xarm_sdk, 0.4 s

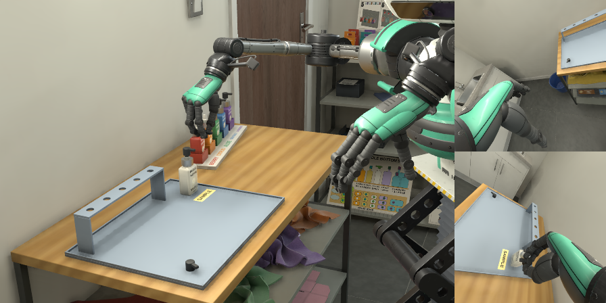R 557 -264 163, 3 2 -100, 80 59 3, 10, tips 15 33 124, 24 57 126, 6 59 125, -10 42 56, -22 42 51. L 370 363 275, 0 0 -100, -100 0 0, 96, tips 15 12 123, 21 -106 124, 4 -106 125, -13 -107 122, -28 -104 102. Base. Camera 720 1173 636, -14 -93 -34, -99 16 -3
right.set_servo_cartesian([556.7, -264.0, 162.7, 178.0, 0.2, 126.4])
right.set_gripper_position(91)
right.move_thumb(15.0, 32.5, 123.8)
right.move_index(24.0, 57.1, 125.5)
right.move_middle(5.8, 58.6, 125.1)
right.move_ring(-9.9, 42.3, 56.1)
right.move_little(-21.8, 41.7, 50.8)
left.set_servo_cartesian([370.1, 363.5, 274.5, 180.0, -0.1, -90.1])
left.set_gripper_position(850)
left.move_thumb(15.0, 12.0, 123.1)
left.move_index(21.1, -105.7, 124.2)
left.move_middle(4.0, -106.2, 125.3)
left.move_ring(-12.6, -106.9, 121.5)
left.move_little(-28.1, -104.4, 102.2)
base.move(0.0, 0.0, 0.0)

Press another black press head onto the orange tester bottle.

right.set_servo_cartesian([543.2, -366.5, 173.5, 177.9, 0.2, 130.8])
right.set_gripper_position(0)
right.move_thumb(16.9, 48.0, 118.5)
right.move_index(21.9, 47.4, 121.8)
right.move_middle(5.5, 50.9, 121.5)
right.move_ring(-10.0, 42.5, 56.0)
right.move_little(-21.5, 41.7, 50.7)
left.set_servo_cartesian([370.2, 363.4, 274.4, 180.0, 0.0, -90.0])
base.move(0.0, 0.1, 0.0)
